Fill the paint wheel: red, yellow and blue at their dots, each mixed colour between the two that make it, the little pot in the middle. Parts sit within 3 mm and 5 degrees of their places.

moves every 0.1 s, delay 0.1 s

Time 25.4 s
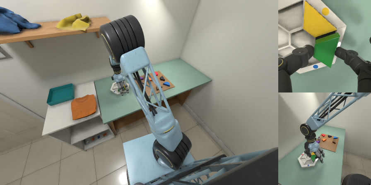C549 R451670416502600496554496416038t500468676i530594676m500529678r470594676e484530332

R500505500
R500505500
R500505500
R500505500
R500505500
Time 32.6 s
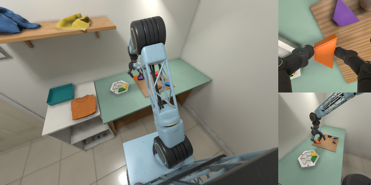C549 R485660447504600501600496502037t500468675i530595676m500529678r470595676e505533349

R451504488500460500500
R451505488500461501500
R456506489500465501500
R464507490500470501500
R473510493500478500500
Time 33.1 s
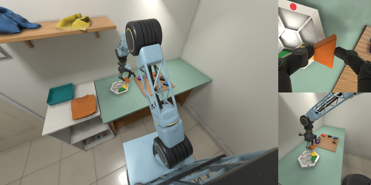C549 R461663441503600503575496566037t500468675i530595676m500529678r470595676e501534349

R481512495500487500500
R489510498500494501500
R496507499
R500504500
hold
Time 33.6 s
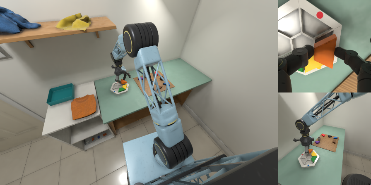C549 R452668439502600504558496581037t500468675i530595676m500529678r470595676e499537351

R500500500500500500500
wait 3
R500501500500500499500
R499503500500499498500
R499504499
R500505499500499499500
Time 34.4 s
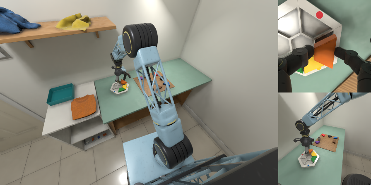C549 R452669439503600504558495581037t500468675i530595676m500529678r470595676e498537351

R501505500
R500505500
R500504500
R500504500
R500505500
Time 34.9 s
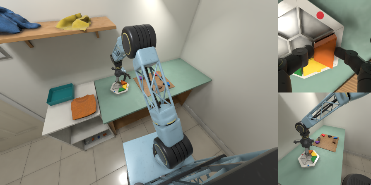C549 R452672439504600504557495582037t500468675i530595676m500529678r470595676e497539352

R500505500
R500505500
R500505500
R500504500
hold
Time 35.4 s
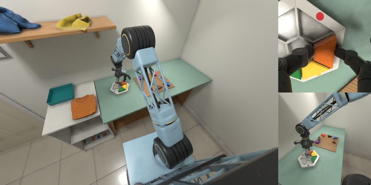C549 R451674439504600504557495582037t500468675i530595676m500529678r470595676e496540353

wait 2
Rt500505499m500492498
R500499500t500500501m500499500
Rt500499500m500501500
hold
R500499499t500499499m500501499
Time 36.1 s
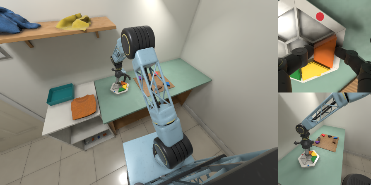C549 R451674439504600504557495582041t500466676i530595676m500530678r470595676e496540353

R500498499m500501500
R500495500t500495500i500502499m500505500r500502499
R500493500t500492500i500515492m500508500r500515492
R501488500t500493500i500520489r500520489
R504484501t500499500i500520488m500501500r500520488
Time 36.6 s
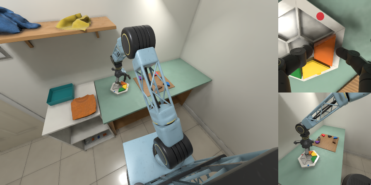C549 R451673439504600504557495582048t500463675i530598674m500535678r470598674e496539352

R516479508t500500501i500515489m500500501r500515489
R530477516t500501500i500510492r500510492
R547483525i500507494m500501500r500507494e528495508
R557492530499499501500e532500513
R563499533i500502498r500502498e532504516
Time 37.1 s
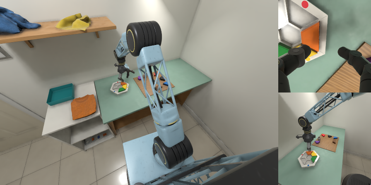C549 R462663445504600504557494582053t500461676i530622659m500537678r470622659e504536352

R562501532500499501500
R555503529i500501499r500501499
R547505525500499500500
R536508519
R527511514
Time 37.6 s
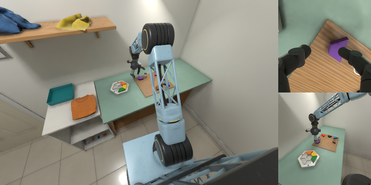C549 R491664460502600503555496583054t500461676i530624657m500538678r470624657e517539360

R515512508
R506510503
R501505500
hold
hold
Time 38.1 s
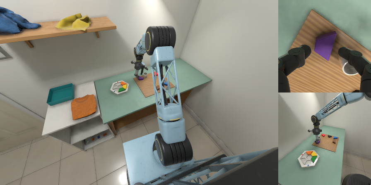C549 R499669464503600503555496583054t500461676i530624657m500538678r470624657e520542364

hold
R499506499
R499512499500501501500
R499515499
R500514500t500501500m500499500
R500510500t500504500m500495500
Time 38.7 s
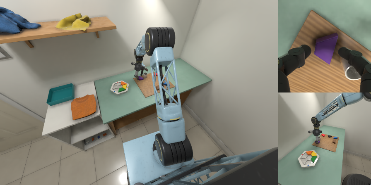C549 R499674463502600503556496583054t500461676i530624657m500538678r470624657e520544365

R500506500
R500502500t500504500m500495500
R500501500t500504500m500495500
Rt500504500m500495500
Rt500504500m500495500
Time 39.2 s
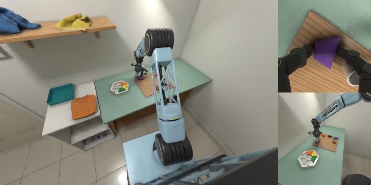C549 R499676463502600503556496583044t500465676i530624657m500532678r470624657e520545366

Rt500500501m500499500
Rt500504499i500498502m500494498r500498502
Rt500508498i500493506m500488496r500493506
R500499500t500511497m500484495
R500496500i500492506r500492506
R500492500500499500500t500511497i500492506m500485496r500492506
